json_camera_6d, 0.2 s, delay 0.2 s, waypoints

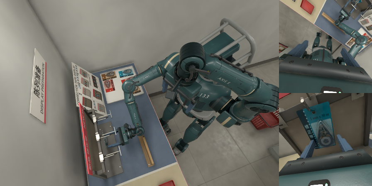R -199 304 953, -95 26 -17, -31 -73 61, 72. L 139 22 562, 1 55 84, -64 -64 43, 110. Base. Camera 1106, -1 -55 -84
{"right": {"position": [-0.199, 0.304, 0.953], "rotation": [-0.037, -0.630, -0.776, -0.310, -0.731, 0.608], "gripper": 0.072}, "left": {"position": [0.139, 0.022, 0.562], "rotation": [-0.767, 0.541, -0.346, -0.642, -0.637, 0.427], "gripper": 0.110}, "base": [0.000, 0.000, 0.000]}

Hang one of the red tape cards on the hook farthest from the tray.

{"right": {"position": [-0.180, 0.295, 0.953], "rotation": [-0.046, -0.628, -0.776, -0.310, -0.730, 0.609], "gripper": 0.072}, "left": {"position": [0.139, 0.022, 0.562], "rotation": [-0.767, 0.541, -0.346, -0.642, -0.637, 0.427], "gripper": 0.110}, "base": [0.000, 0.000, 0.000]}
